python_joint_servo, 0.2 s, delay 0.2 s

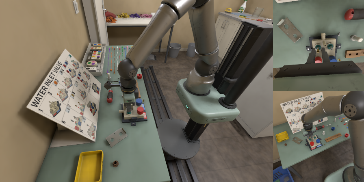R joints -8 26 11 112 -7 43 24, 487 144 896, 0 0 -100, 0 -100 0, 20. Torso joints 480. Base. Camera 515 555 1379, -11 -73 -67, -99 13 3
arm.servo_j([-0.147, 0.450, 0.199, 1.949, -0.125, 0.755, 0.422])
arm.gripper.move(0.020)
torso.move(0.480)
base.move(0.000, 0.000, 0.000)

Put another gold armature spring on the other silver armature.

arm.servo_j([-0.047, 0.335, 0.244, 2.072, -0.117, 0.748, 0.190])
arm.gripper.move(0.026)
